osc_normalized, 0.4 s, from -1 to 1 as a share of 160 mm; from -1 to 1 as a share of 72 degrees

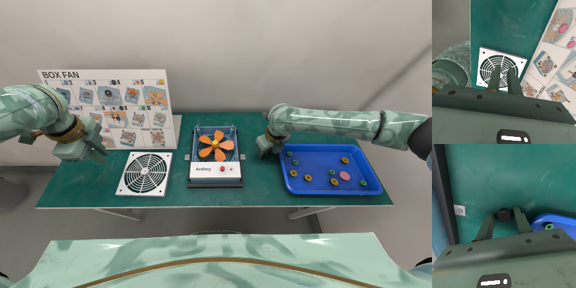R 447 -206 14, 0 0 -100, 41 -91 0, 42. L 378 340 142, -1 0 -100, 100 -1 -1, 16. Base. Camera 153 -1 563, 53 -1 -85, -2 -100 0

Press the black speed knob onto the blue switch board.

[0.003, 0.001, 0.005, 0.000, 0.000, 0.000, 0.96, 0.000, 0.000, 0.000, 0.000, 0.000, 0.000, 0.72, 0.000, 0.000, 0.000]
